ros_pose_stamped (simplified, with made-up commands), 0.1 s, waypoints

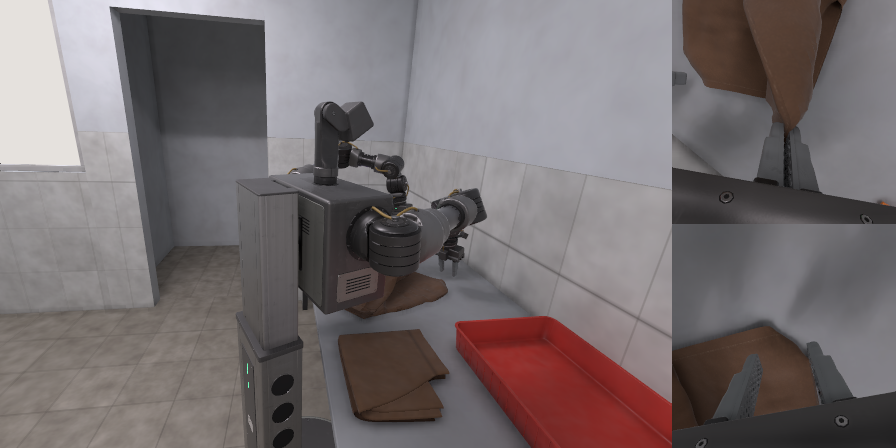R 654 39 86, 25 4 -97, 18 -98 0, 45. L 591 258 196, 13 -15 -98, -16 97 -17, 4. Base. Camera -361 -717 638, 50 81 -30, 85 -52 4
right_pose: {position: {x: 0.6543, y: 0.0389, z: 0.0865}, orientation: {x: -0.988, y: -0.088, z: -0.130, w: 0.010}}
right_gripper: {position: 0.0452}
left_pose: {position: {x: 0.5907, y: 0.2583, z: 0.1962}, orientation: {x: -0.087, y: 0.991, z: -0.082, w: 0.060}}
left_gripper: {position: 0.0036}
base: {forward: 0.0000, left: 0.0000, turn_left: 0.000}

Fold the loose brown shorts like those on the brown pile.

right_pose: {position: {x: 0.6554, y: 0.0402, z: 0.0866}, orientation: {x: -0.987, y: -0.090, z: -0.131, w: 0.012}}
left_pose: {position: {x: 0.5902, y: 0.2595, z: 0.1967}, orientation: {x: -0.088, y: 0.991, z: -0.081, w: 0.061}}
left_gripper: {position: 0.0027}
base: {forward: 0.0009, left: 0.0000, turn_left: 0.001}
